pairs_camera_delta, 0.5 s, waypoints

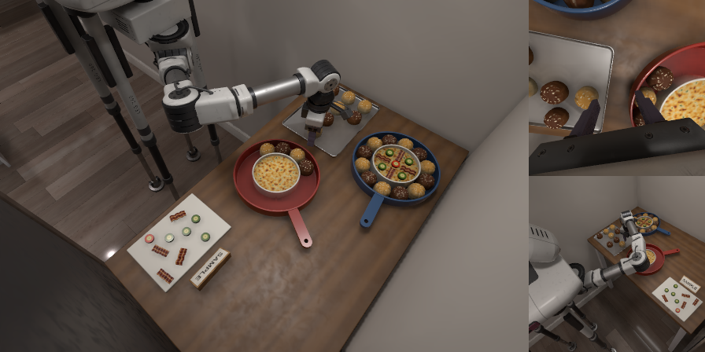R 156 -132 976, 1 55 83, -31 79 -52, 62. Camera 830, 0 -54 -84

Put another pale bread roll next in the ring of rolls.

position x=+17 y=-50 z=+46 rotation rx=+0.2 ry=+3.4 rz=+5.3
